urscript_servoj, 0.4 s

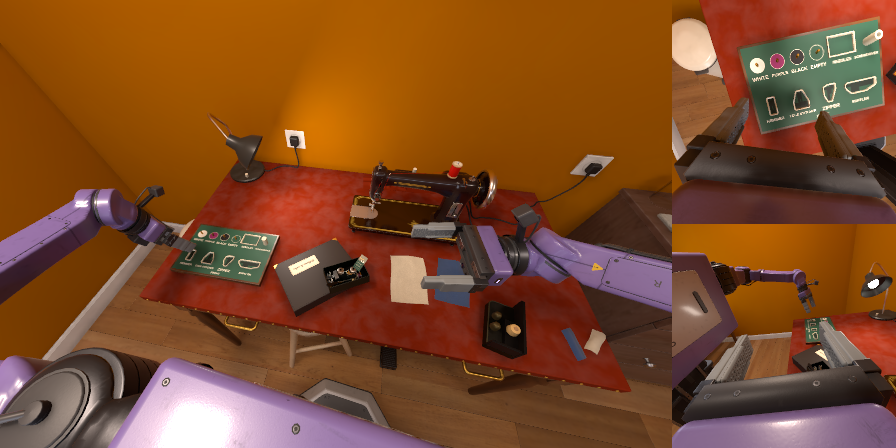R joints 137 54 26 121 49 -68 73, 382 -72 332, -21 97 -7, 98 22 1, 94. L joints 92 108 76 102 76 71 -46, 401 568 125, 33 -11 -94, -31 -95 0, 94. Torso joints 735. Base. Camera 124 20 695, 61 16 -78, 26 -97 0
servoj([2.3975, 0.9345, 0.4563, 2.1105, 0.8520, -1.1787, 1.2730]) # right
rq_move(0) # right
servoj([1.6073, 1.8789, 1.3255, 1.7828, 1.3292, 1.2340, -0.8005]) # left
rq_move(0) # left
set_torso([0.735])
set_base([0.000, 0.000, 0.0000])

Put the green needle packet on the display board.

servoj([1.6124, 1.8737, 1.3205, 2.0684, 1.1865, 1.2334, -0.5381]) # left
set_base([0.000, 0.000, 0.0001])
